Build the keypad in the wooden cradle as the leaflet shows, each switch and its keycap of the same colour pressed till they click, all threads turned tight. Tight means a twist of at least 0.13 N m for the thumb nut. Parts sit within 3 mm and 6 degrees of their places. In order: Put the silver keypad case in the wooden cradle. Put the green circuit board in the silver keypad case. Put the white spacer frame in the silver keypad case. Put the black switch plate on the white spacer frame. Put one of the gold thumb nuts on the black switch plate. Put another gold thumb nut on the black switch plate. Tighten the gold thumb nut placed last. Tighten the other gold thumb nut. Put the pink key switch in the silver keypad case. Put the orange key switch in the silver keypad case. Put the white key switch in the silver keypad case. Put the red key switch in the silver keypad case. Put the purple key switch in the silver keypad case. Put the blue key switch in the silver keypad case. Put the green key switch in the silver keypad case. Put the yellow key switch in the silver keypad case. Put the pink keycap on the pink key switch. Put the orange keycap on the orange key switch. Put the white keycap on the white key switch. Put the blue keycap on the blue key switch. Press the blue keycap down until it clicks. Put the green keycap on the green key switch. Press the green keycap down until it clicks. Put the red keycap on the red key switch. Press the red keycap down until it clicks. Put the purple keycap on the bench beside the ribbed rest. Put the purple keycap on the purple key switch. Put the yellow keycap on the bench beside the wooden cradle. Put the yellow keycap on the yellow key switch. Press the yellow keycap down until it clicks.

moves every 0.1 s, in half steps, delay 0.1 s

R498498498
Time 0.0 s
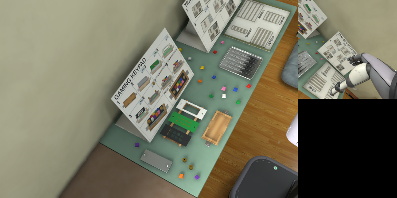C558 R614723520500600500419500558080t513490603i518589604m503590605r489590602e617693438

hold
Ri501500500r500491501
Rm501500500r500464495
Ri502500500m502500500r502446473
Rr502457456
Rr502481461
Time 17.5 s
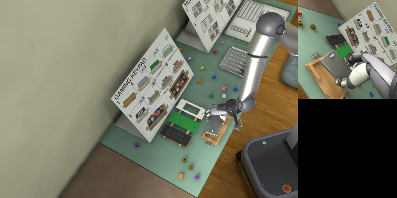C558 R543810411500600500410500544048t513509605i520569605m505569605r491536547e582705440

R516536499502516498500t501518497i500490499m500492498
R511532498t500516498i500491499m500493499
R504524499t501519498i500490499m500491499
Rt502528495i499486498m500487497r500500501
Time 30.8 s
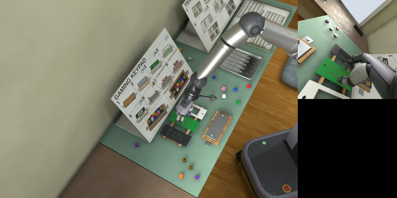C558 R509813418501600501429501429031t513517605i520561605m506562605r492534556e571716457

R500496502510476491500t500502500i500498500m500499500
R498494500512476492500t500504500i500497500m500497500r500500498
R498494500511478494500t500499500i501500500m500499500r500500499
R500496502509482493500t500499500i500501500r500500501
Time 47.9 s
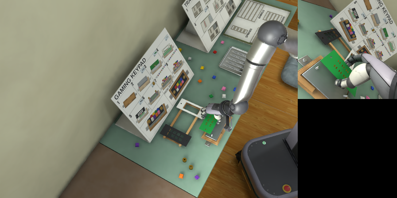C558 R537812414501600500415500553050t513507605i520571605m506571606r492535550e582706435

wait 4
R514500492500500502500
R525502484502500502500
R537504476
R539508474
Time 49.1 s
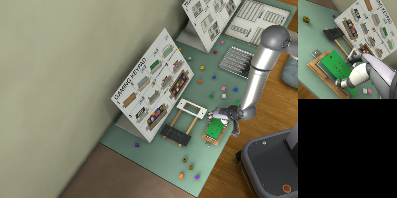C558 R544815410500600501415499553050t513507605i520571605m506571606r492535550e584707430

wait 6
R502500500
hold
R502502500
R502504500
hold
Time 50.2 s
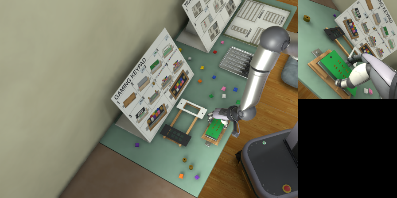C558 R544815410500600501415499553050t513507605i520571605m506571606r492535550e584707430

hold
hold
R502502498
R502506498
R500510498
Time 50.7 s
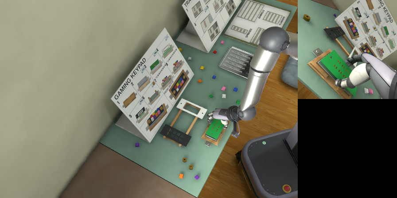C558 R544816410500600501415499553050t513508605i520571605m506571606r492535550e583708429

R500510500
R500512500
R502510500
R502508498
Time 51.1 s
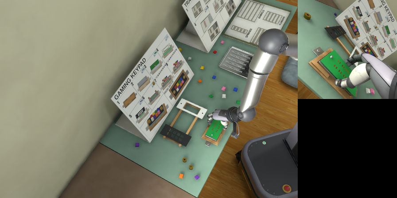C558 R544818410500600501415499553050t513508605i520571605m506571606r492535550e583709428

R502506498
hold
hold
hold
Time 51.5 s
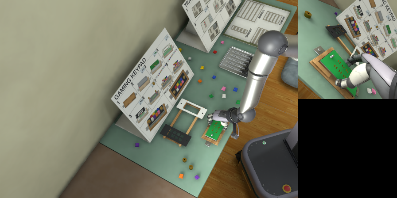C558 R544819410500600501415499553050t513508605i520571605m506571606r492535550e582710428

Rt500504500i500498500m500497499
Rt500501500i500499500m500499500
Rt500499500i500501500m500501500
R502498498t500498500i500502500m500502500
Rt500497500i500504500m500504500
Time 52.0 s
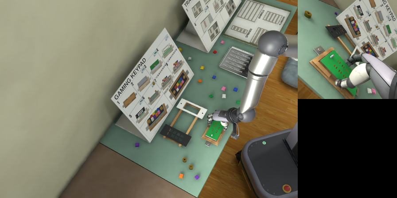C558 R544819410500600501415499553052t513507605i520572605m506572606r492535550e582710428

Rt500496500i500504500m500504500
R500498500i500504500m500504500r500500501
Rr500499503
Rr500499504
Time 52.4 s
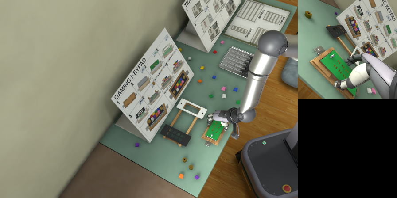C558 R544819410500600501415499553061t512503605i520576605m506576606r492535550e582710428

Rt500499500r500499504
R502496500r500500503
R502494500
R502488500
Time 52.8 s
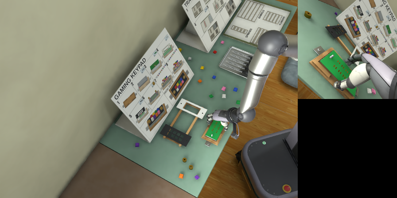C558 R544819410500600501415499553062t512502605i520577605m506577606r492534555e582709428

R500482498
R500476498
R500470500500498500500
R500466502500492500500
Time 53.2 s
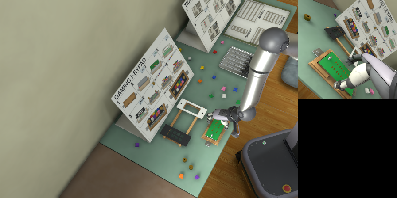C558 R544815410500600501415499553062t512502605i520577605m506577606r492534555e584707430

R495466505500482500500
R490470509500470500500e518474525
R483476515500462500500
R480480521500456500500
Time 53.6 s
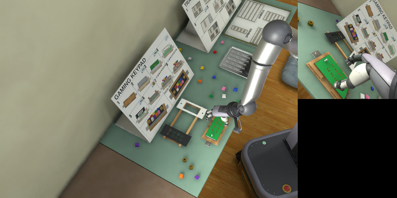C558 R543811411500600501409499542062t512502605i520577605m506577606r492534555e586703433

R476484522500454500500
R476490524500454500500
R474494524500456500500
R476496524500456500500
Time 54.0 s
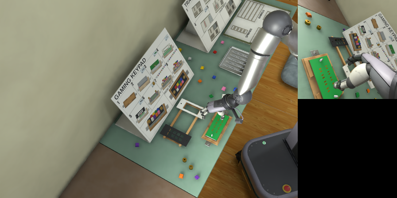C558 R538808415500600501401499515062t512502605i520577605m506577606r492534555e587700441

R474496524500454500500
R474498524500454500500
R474498524500454500500
R474500524500456500500
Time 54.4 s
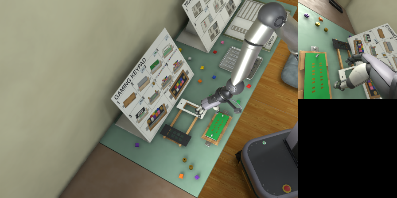C558 R533808419500600500401500487062t512502605i520577605m506577606r492534555e584701451

R474500524500456500500
R474500524500456500500
R474498524500454500500
R474498524500454500500
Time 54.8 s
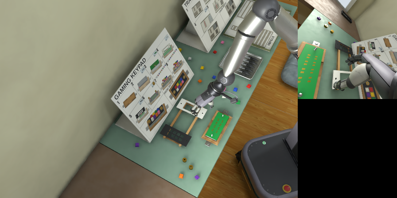C558 R528808424500600500410500457062t512502605i520577605m506577606r492534555e582704465

R474498524500456500500
R476500524500456500500
R474502524500456500500
R474504524500454500500
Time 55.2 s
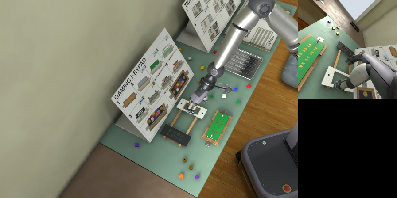C558 R523808429500600500425500434062t512502605i520577605m506577606r492534555e580709473

R476508522500458500500
R479510519500460500500
R483516517500470500500
R485522514500478500500
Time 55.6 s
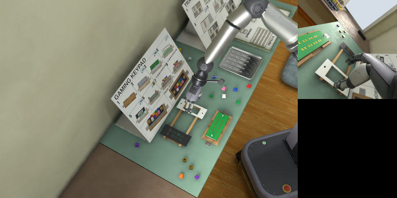C558 R519810433500600500443500418062t512502605i520577605m506577606r492534555e578716479

R490526509
R495524503
R500516500
R502506498
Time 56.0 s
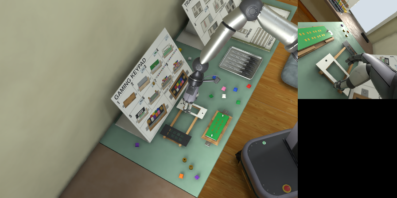C558 R518814434500600500447500415062t512502605i520577605m506577606r492534555e576719480

hold
hold
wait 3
R502512500
R504524503500498500500
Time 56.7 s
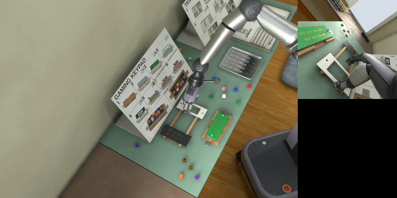C558 R518815434500600500447500415062t512502605i520577605m506577606r492534555e575720481

R503530505
R502526502
R502518500
R502510498
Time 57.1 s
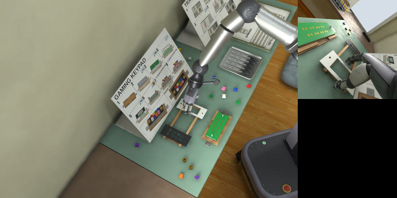C558 R518820435500600500448500415062t512502605i520577605m506577606r492534555e574724482

R502504498
hold
hold
hold
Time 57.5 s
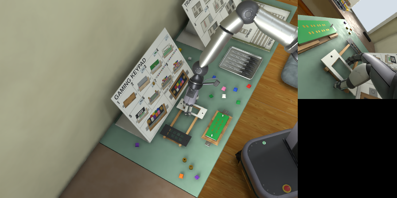C558 R518821435500600500448500415062t512502605i520577605m506577606r492534555e573725482

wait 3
Rt500506500i500492500m499492500
R502498498t500510500i500488500m499489500
Rt500510500i500490500m500493500
Rt500498500i500501500m500499500
Rt500503500i499500500m500499499
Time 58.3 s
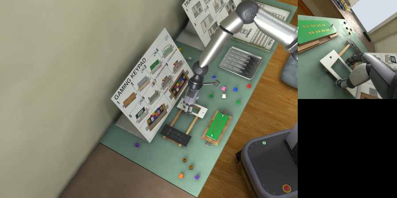C558 R518821435500600500448500415051t512506605i520570606m505570606r492534555e574725482

Rt501506500i499498500m500497499r500500497
Ri500497500
Ri500496500
Rt500506500r500500498
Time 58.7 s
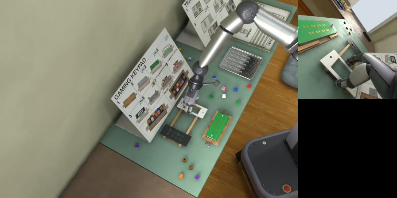C558 R518821435500600500448500415051t513506605i520570606m505570605r492534552e574725482

Rm500497500r500500498
Rr500500498
Rr500500498
hold
hold
Rr500501499
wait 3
R502494498
R502490498
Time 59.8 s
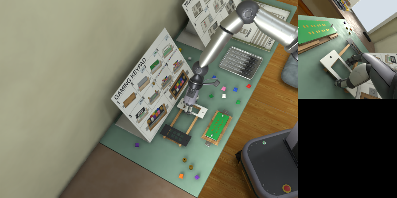C558 R518821435500600500448500415050t513506605i520570606m505570605r492535549e574725482

R502480498500504500500
R502474498500508500500
R503470496500520500500
R503470494500530500500
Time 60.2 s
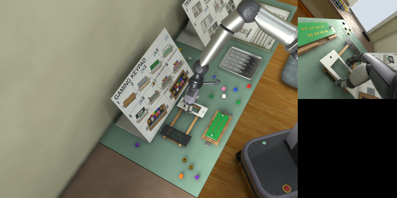C558 R518818435500600500445500416050t513506605i520570606m505570605r492535549e575721481

R505470493500538500500
R510472490500542500500
R513474486500544500500
R517478485502546500500
